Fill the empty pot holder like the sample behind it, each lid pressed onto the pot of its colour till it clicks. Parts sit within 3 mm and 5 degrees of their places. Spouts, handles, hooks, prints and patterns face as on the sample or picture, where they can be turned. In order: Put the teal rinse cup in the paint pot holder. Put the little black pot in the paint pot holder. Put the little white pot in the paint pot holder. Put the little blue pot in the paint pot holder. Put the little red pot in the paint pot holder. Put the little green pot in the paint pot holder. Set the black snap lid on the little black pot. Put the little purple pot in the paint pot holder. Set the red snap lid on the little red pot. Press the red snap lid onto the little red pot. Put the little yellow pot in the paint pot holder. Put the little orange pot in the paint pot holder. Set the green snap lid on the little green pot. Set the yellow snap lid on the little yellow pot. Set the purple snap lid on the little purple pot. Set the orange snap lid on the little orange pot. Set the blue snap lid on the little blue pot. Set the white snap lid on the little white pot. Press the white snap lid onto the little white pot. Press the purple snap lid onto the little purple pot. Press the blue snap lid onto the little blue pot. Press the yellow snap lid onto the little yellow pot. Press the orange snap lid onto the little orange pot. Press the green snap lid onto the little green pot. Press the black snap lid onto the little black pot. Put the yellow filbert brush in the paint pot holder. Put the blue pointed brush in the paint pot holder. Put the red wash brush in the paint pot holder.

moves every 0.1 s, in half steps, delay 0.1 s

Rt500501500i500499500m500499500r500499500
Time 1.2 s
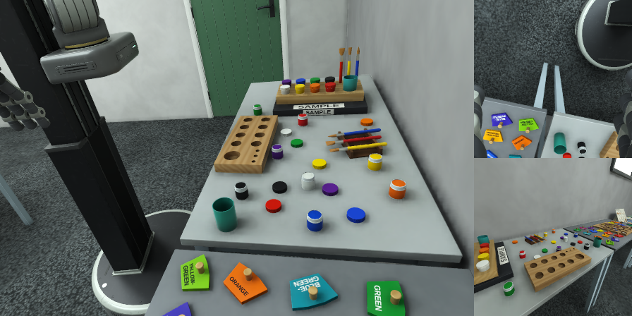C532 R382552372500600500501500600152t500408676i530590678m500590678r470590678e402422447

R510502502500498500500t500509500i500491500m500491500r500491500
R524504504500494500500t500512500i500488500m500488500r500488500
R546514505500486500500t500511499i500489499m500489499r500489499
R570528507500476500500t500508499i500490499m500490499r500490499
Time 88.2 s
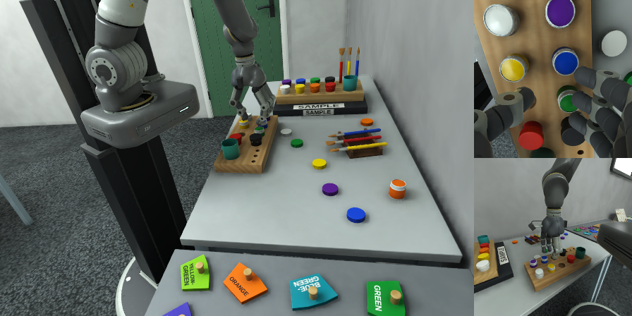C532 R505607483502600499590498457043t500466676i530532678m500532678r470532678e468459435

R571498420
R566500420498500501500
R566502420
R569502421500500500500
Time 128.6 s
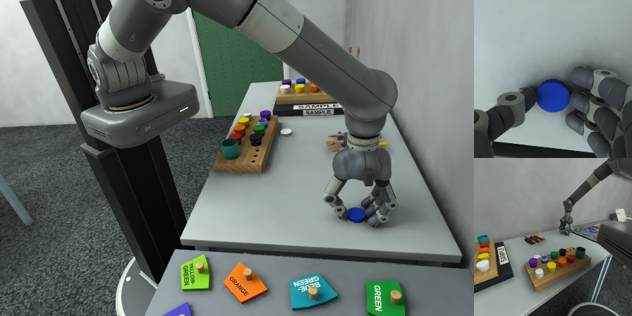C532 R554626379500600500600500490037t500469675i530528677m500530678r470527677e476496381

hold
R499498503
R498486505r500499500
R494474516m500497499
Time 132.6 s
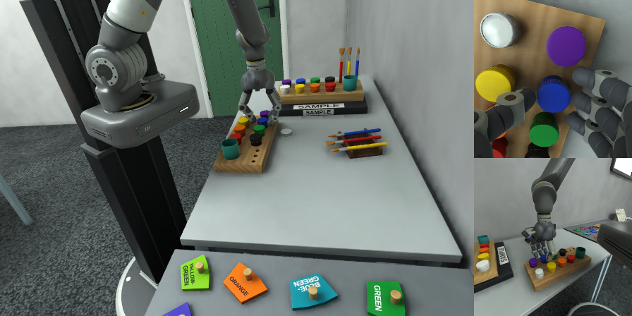C532 R508614493500600500600500490042t500467676i530531677m500533678r470530677e480466440

R500498500t500498500i500502500r500503500
R502486499
R506474499500496500500t500498500i500502501m500501500r500503501
R514476496500484500500
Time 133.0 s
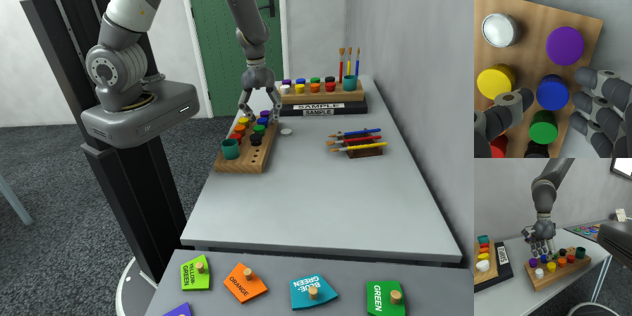C532 R509611493500600500600500492044t500465676i530533678m500533678r470533677e478465439

R522484496500472500500e506508475
R528490494500466500500
R531492495500464500500
R529496495500464500500
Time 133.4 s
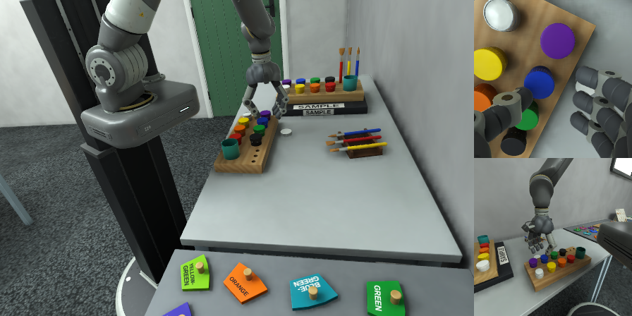C532 R515608492500600500599500516046t500464676i530534678m500534678r470534678e480467434

R529498495500464500500
R529500495500464500500
R531500495500464500500
R528506494500464500500
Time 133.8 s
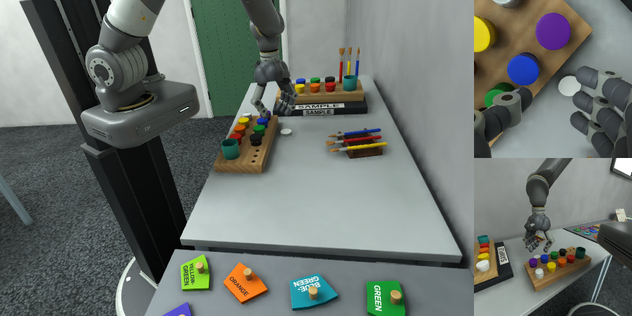C532 R521608491500600500590500543046t500464676i530534678m500534678r470534678e483470430

R528510494500464500500
R524516495500466500500
R521522497499466498500
R514526498499466498500
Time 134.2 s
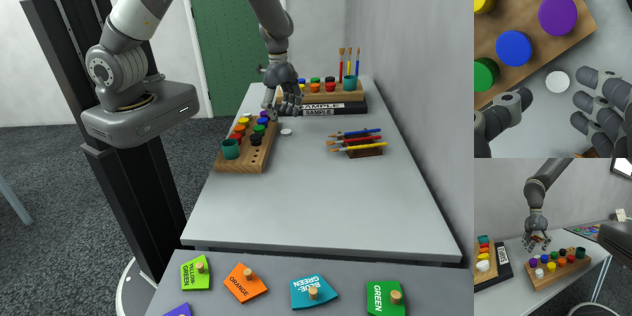C532 R527611490500600500575500566046t500464676i530534678m500534678r470534678e488475428

R511528499500470500500
R506534499500482500500
R504534498e520524500
R500520500
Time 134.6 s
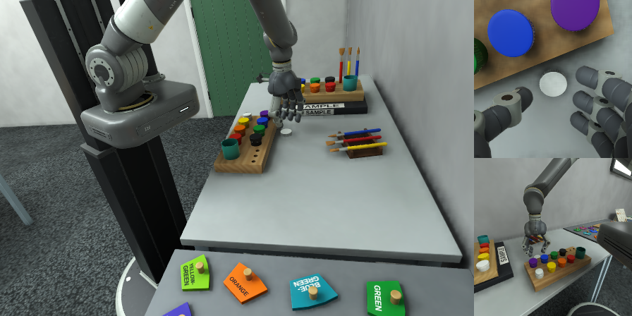C532 R528619490500600500564500577046t500464676i530534678m500534678r470534678e492481428

hold
hold
hold
hold
R501510497
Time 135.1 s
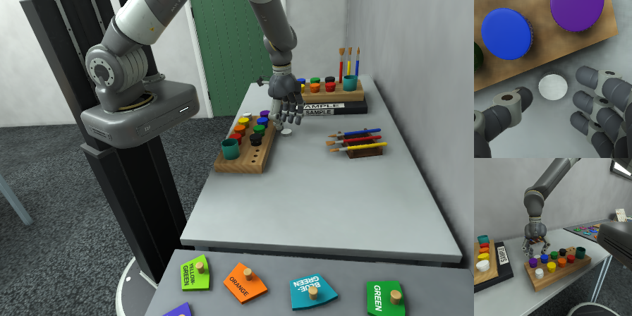C532 R528619490500600500565500576046t500464676i530534678m500534678r470534678e493481428

R499520498
R500528500
R500530500t500504500i500495500m500496500r500495500
R500522500t500505500i500494500m500495500
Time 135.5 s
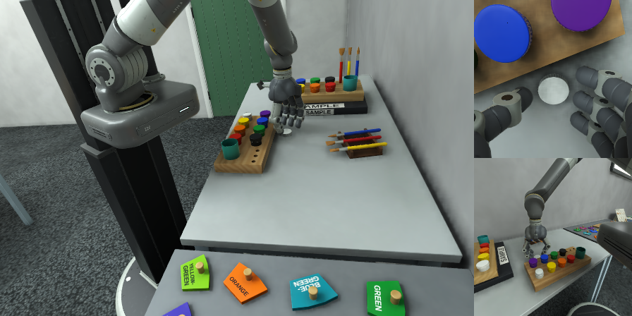C532 R528624490500600500565500576046t500464676i530534678m500534678r470534678e496485429

R500512500i500494500r500495500
Rt500501500i500499500m500501500r500499500
Rt500503500i500498500m500499500r500498500
Rt500504499i500497499m500498499r500498499
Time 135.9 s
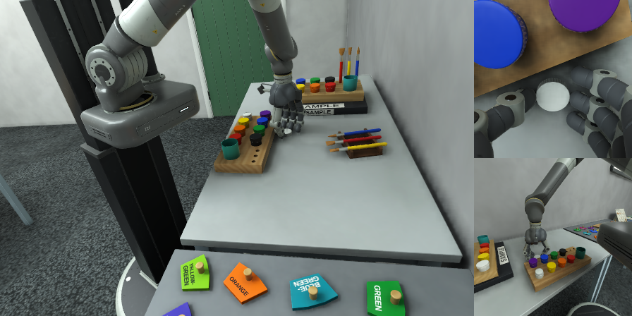C532 R529626490500600500565500576039t500468676i530528678m500530678r470529678e496485430

hold
Rm500497499r500498499
Rm500497500r500499500
R500498500
R500484500
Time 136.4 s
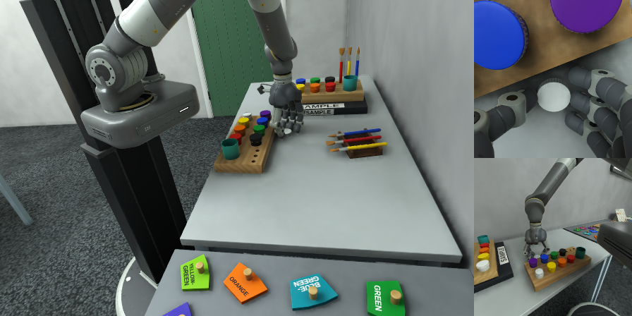C532 R528626490500600500565500576036t500470675i530526677m500530678r470527677e496485430

R498466501
R495444503
R488430508500504500500
R482434513500516500500
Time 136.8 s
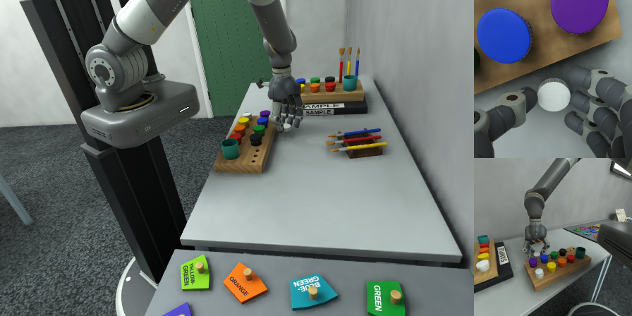C532 R528619490500600500565500576036t500470675i530526677m500530678r470526677e492481429

R473448517500528500500
R466462522501534502500
R460472528499536503500e479476516
R455482532498536501500e484480523
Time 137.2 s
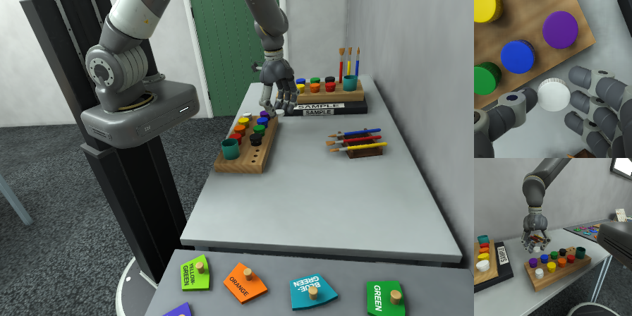C532 R521606494500600500580500560036t500470675i530526677m500530678r470526677e483470432

R454492533500534500500e484482527
R452500534501534502500
R451504532501534502500
R451506532500534500500
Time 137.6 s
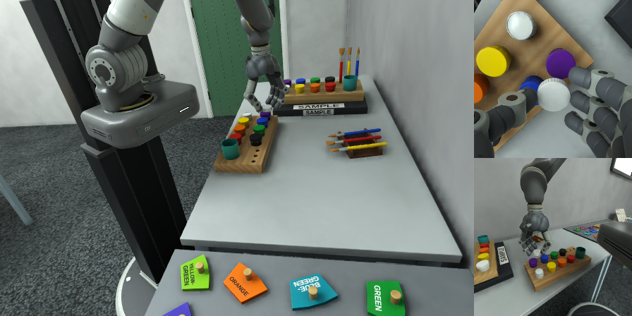C532 R510605502500600500593500536036t500470675i530526677m500530678r470526677e480467439

R451506532500534500500
R452508534500536500500
R454510530500534500500
R465514525502526499500
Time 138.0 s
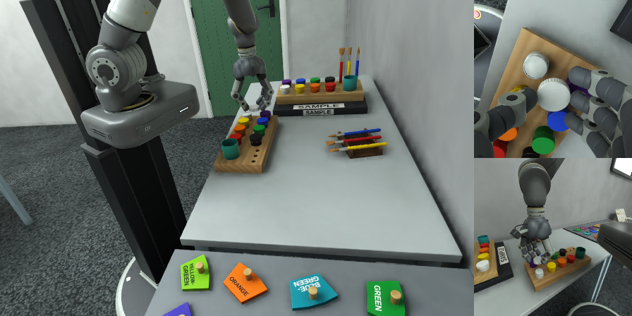C532 R500607509500600499600500510036t500470675i530526677m500530678r470526677e477464447

R476516516500516500500
R486512509501508502500
Rm500496499
hold
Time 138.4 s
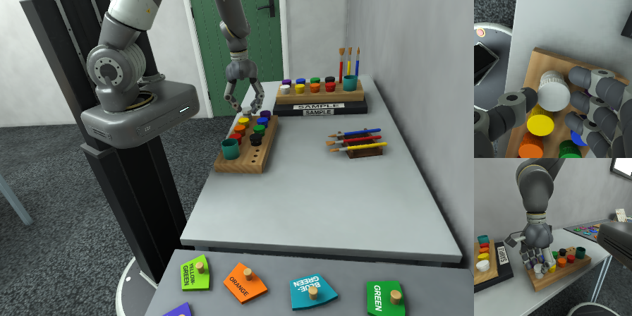C532 R495610512500600500600500499036t500470675i530526677m500530678r470526677e478465451

hold
R501506497
R501512497
R499516498
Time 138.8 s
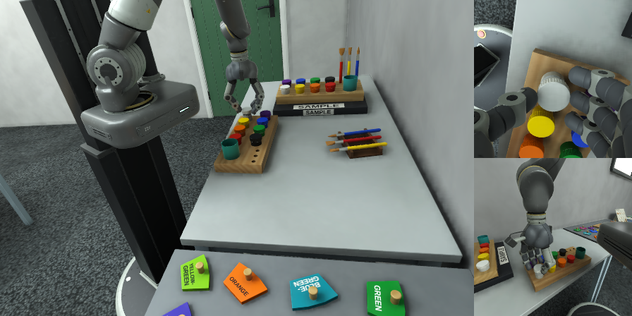C532 R495610512500600500600500499036t500470675i530526677m500530678r470526677e479466451

R500518500m500498499
R500512500t500501500m500499500
R500504500t500499500i500501500m500501500r500501500
Rt500498500i500503500m500502500r500503500
